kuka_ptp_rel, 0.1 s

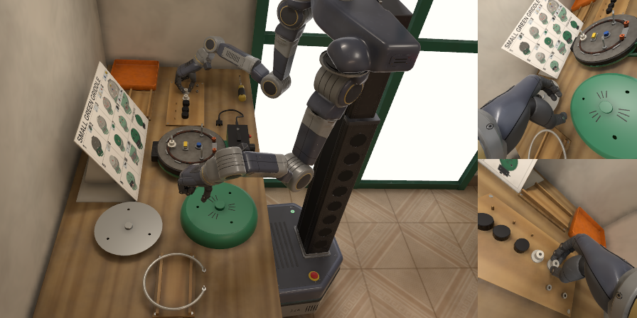R joints 43 10 2 86 24 -67 -43, 428 -437 28, 0 0 -100, 99 -11 0, 8, tips 14 34 124, 23 58 126, 6 58 125, -10 43 56, -22 42 51. L joints 26 22 1 99 36 -105 -58, 456 275 163, 0 0 -100, -71 71 0, 35, tips 15 -22 124, 24 -72 125, 6 -71 125, -10 -40 66, -21 -39 59. Torso joints 665. Base. Camera 548 1085 1092, -18 -70 -69, -98 17 8

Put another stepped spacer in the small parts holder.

R: GRIP(10.6)
R: SET_thumb({thumb_x -0.1, thumb_y -1.2, thumb_z 0.1})
R: SET_index({index_x 0.1, index_y 1.1, index_z 0.1})
R: SET_middle({middle_x 0.0, middle_y 3.1, middle_z 0.1})
L: GRIP(34.8)
